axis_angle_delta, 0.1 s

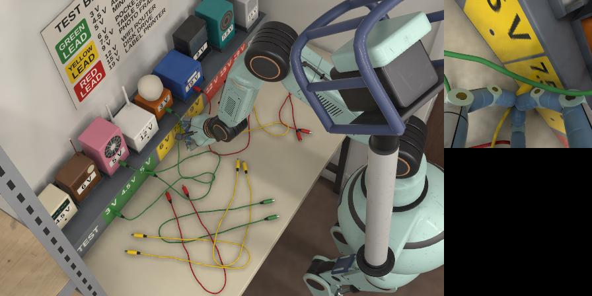R 569 80 32, 68 -3 -73, 32 -89 33, 2, tips 0 -10 133, 5 3 130, -9 6 133. Base. Camera -164 806 1541, 34 -41 -84, -83 -55 -7

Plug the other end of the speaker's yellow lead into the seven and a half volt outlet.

position: -0.3 0.0 0.0; rotation: 0.13 -0.81 -0.57 0.2; gripper: 0.0; thumb: 0.0 0.7 -0.4; index: -0.3 -0.2 -0.2; middle: 0.8 -0.5 -0.6
base: 0.0 0.0 0.0
